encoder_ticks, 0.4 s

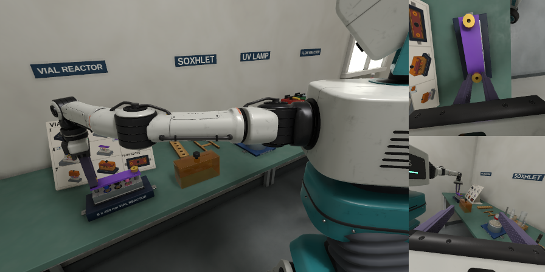R joints 34 38 -16 95 127 -80 117, 449 -102 1084, -8 99 -7, 100 8 2, 128. L joints 80 109 -81 44 -87 92 -115, 79 819 942, 0 -1 -100, -76 -65 0, 26. Torso joints 347. Base. Camera -383 329 1331, 90 17 -41, 16 -99 -5
2437,2478,1869,3130,3488,1133,3382,128,2954,3290,1128,2549,1058,3097,744,26,347,0,0,2048

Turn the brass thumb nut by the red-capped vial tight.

2439,2479,1869,3131,3489,1133,3384,128,2935,3294,1132,2557,1070,3093,210,36,346,0,0,2048
